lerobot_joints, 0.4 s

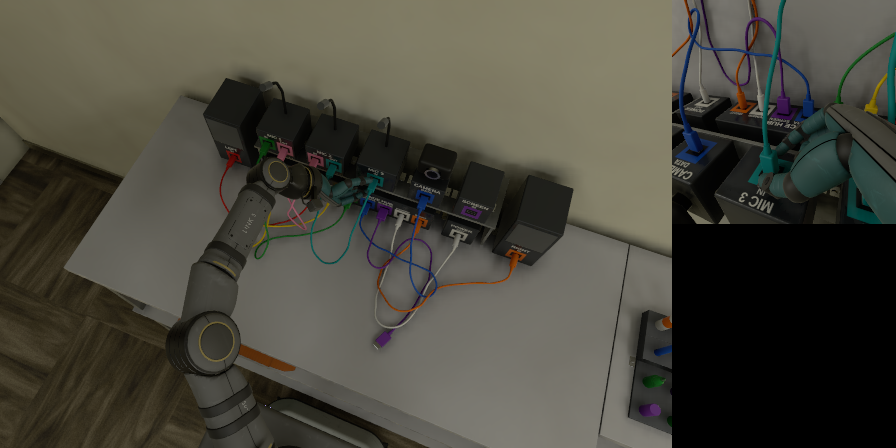R joints 124 -60 120 64 -3 56 -106, 633 68 144, 64 -77 0, -2 -2 -100, 14, tips 13 21 104, 13 58 106, 6 36 61. Torso joints 494. Base. Camera 162 -66 1000, 39 17 -91, 38 -93 -1
{"j1.pos": 124.3, "j2.pos": -59.8, "j3.pos": 120.3, "j4.pos": 64.4, "j5.pos": -2.8, "j6.pos": 55.8, "j7.pos": -106.1, "grip.pos": 17, "thumb_x.pos": 13.2, "thumb_y.pos": 20.9, "thumb_z.pos": 104.5, "index_x.pos": 13.0, "index_y.pos": 58.5, "index_z.pos": 105.9, "middle_x.pos": 5.6, "middle_y.pos": 36.3, "middle_z.pos": 60.7, "t1.pos": 494.3, "forward.pos": 0.0, "left.pos": 0.0, "turn_left.pos": 0.0}

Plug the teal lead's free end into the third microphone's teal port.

{"j1.pos": 117.3, "j2.pos": -54.7, "j3.pos": 118.7, "j4.pos": 71.4, "j5.pos": -2.3, "j6.pos": 54.9, "j7.pos": -103.5, "grip.pos": 24, "thumb_x.pos": 13.1, "thumb_y.pos": 16.8, "thumb_z.pos": 104.5, "index_x.pos": 13.0, "index_y.pos": 61.4, "index_z.pos": 105.7, "middle_x.pos": 5.6, "middle_y.pos": 36.6, "middle_z.pos": 61.2, "t1.pos": 494.3, "forward.pos": 0.1, "left.pos": 0.0, "turn_left.pos": 0.0}
